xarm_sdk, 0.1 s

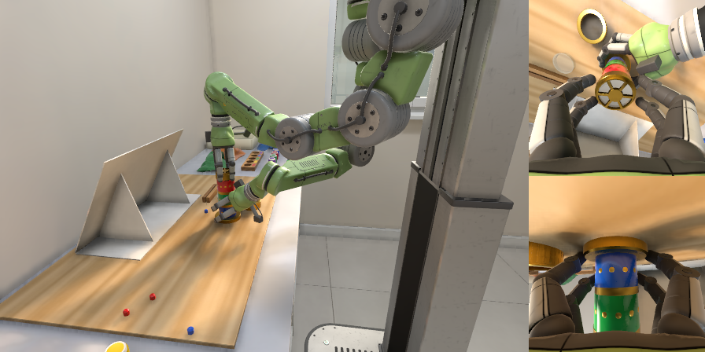R 504 -84 836, 69 -39 -61, 49 87 0, 81, tips 19 -50 147, 18 47 146, -18 33 146, -18 -32 146. L 497 -80 966, 0 0 -100, -40 92 0, 59, tips 18 38 146, 18 -38 146, -18 -37 146, -18 38 146. Base. Camera 232 729 1260, 16 -93 -34, -99 -16 -2
right.set_servo_cartesian([504.2, -84.3, 835.9, 179.8, 52.2, 150.2])
right.set_gripper_position(543)
right.move_thumb(18.7, -49.7, 146.5)
right.move_index(18.4, 46.9, 146.4)
right.move_middle(-18.4, 32.7, 145.8)
right.move_ring(-18.4, -31.6, 145.7)
left.set_servo_cartesian([497.1, -79.6, 966.3, -180.0, 0.0, -156.7])
left.set_gripper_position(400)
left.move_thumb(18.2, 37.5, 146.3)
left.move_index(18.4, -37.7, 146.4)
left.move_middle(-18.4, -37.2, 146.1)
left.move_ring(-18.4, 38.1, 146.3)
base.move(0.0, 0.0, 0.0)

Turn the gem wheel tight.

right.set_servo_cartesian([503.8, -84.7, 834.5, 180.4, 52.1, 150.8])
right.set_gripper_position(449)
right.move_thumb(18.7, -47.7, 147.5)
right.move_index(18.4, 41.9, 147.3)
right.move_middle(-18.4, 38.7, 146.8)
right.move_ring(-18.4, -37.6, 146.7)
left.set_servo_cartesian([497.2, -79.7, 966.6, -180.1, -0.1, -132.2])
left.set_gripper_position(398)
left.move_thumb(18.2, 37.3, 146.3)
left.move_index(18.4, -38.4, 146.4)
left.move_middle(-18.4, -37.4, 146.1)
left.move_ring(-18.4, 37.8, 146.3)
base.move(0.0, -0.1, 0.0)
